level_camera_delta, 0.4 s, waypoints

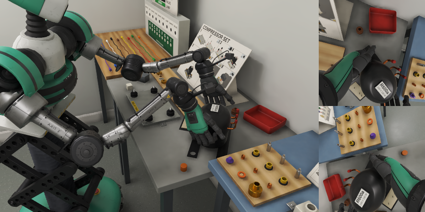R 191 578 760, 65 54 54, 1 70 -71, 0, tips 65 96 80, 24 81 104, 3 90 113, -14 85 107, -31 68 91. L 221 577 853, 1 57 -82, -45 -73 -51, 0, tips 64 -95 80, 23 -80 104, 4 -91 113, -16 -85 108, -31 -69 91. Base. Camera 1485, 0 55 84, 100 1 0

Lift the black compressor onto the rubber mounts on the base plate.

R513459516503499496500t500501500m502479492r502473491l500500500 L506461487497501499500t500499500i500500500m501528491r504521492 B500500500
